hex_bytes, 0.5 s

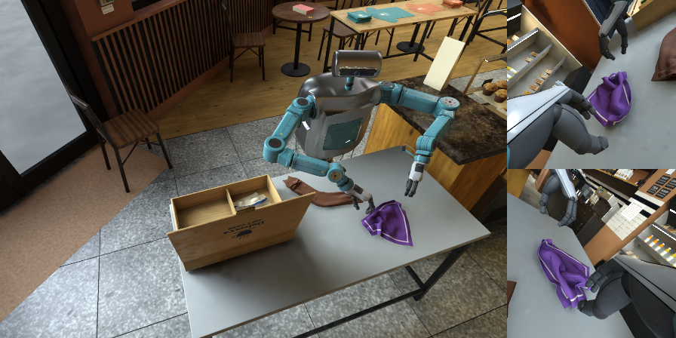R 468 1075 827, 22 97 -14, 82 -26 -51, 27, tips 15 26 124, 21 68 125, 4 68 125. L 699 1064 926, -4 99 -11, 38 12 92, 48, tips 15 -16 124, 21 -78 126, 4 -78 125. Base. Camera 1162, -1 70 71, 100 2 0

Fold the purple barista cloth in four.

800800800800800800B888008008008008008008008008008C76D5A3A6AD80A80C800800800800800800800800800800800800800
